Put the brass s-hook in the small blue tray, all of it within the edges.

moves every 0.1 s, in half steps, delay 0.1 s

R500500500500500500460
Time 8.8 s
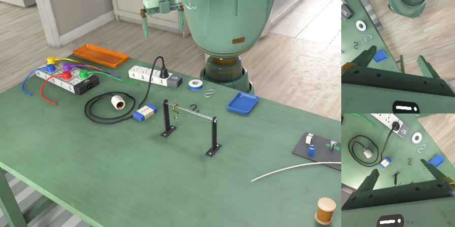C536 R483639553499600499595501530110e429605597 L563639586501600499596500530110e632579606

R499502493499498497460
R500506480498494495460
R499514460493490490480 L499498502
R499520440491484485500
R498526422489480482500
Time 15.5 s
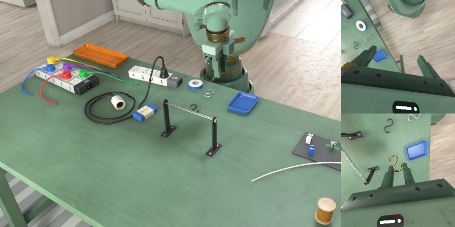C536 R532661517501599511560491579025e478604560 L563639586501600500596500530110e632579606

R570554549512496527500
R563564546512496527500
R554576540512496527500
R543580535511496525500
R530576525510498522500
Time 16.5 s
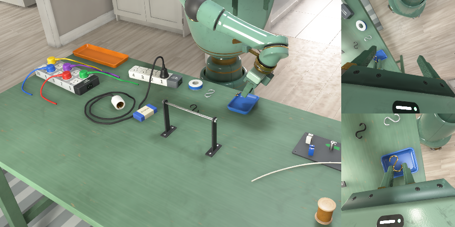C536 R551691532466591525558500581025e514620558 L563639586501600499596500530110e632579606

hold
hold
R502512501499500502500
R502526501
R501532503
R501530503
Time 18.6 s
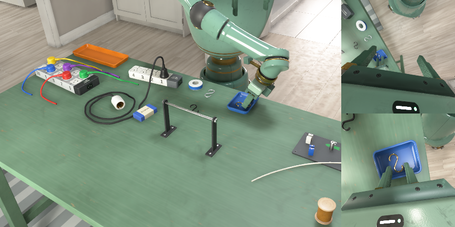C536 R553700531465590524558500581034e517625559 L563639586500600500596500530110e632579606

R499428502e489446495
R500420500
R499424502
R499438502
R499458502
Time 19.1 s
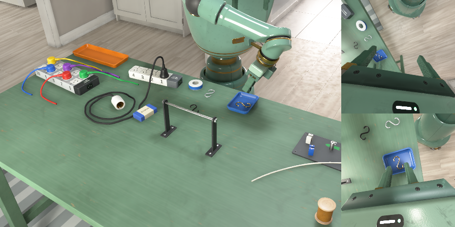C536 R553681531466591524558501582034e514612558 L563639586500600499596500530110e632579606

R499478502
hold
hold
R500500500
hold
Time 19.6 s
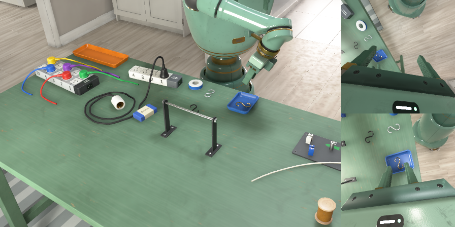C536 R553677531465591524558500581034e514610559 L563639586501600500596500530110e632579606

hold
hold
hold
hold
hold
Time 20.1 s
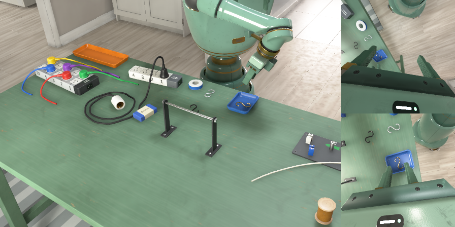C536 R553677531465591524558500581034e514610559 L563639586501600499596500530110e632579606

done
